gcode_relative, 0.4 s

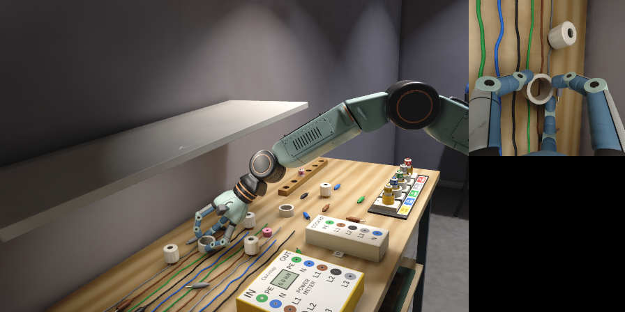R 683 371 37, 53 48 -70, 84 -41 35, 35, tips 0 -30 146, 14 8 141, -23 20 145. Base. Camera 95 958 514, 59 -75 -30, -80 -60 -9

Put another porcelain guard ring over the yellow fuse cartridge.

G91 G1 X-30.7 Y-21.2 Z45.2 A-1.3 B-0.6 C1.7 S23.1
M100 (thumb) 0.0 -5.6 3.2
M100 (index) 7.4 4.7 4.2
M100 (middle) -9.0 0.6 3.9
